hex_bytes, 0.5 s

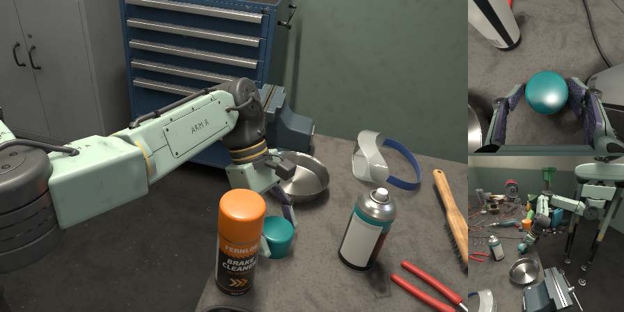R 107 493 447, 36 86 -36, -70 0 -71, 80. Camera 522, 4 59 81, 100 -7 0

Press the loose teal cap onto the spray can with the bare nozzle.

7F97F97F98008008008B3
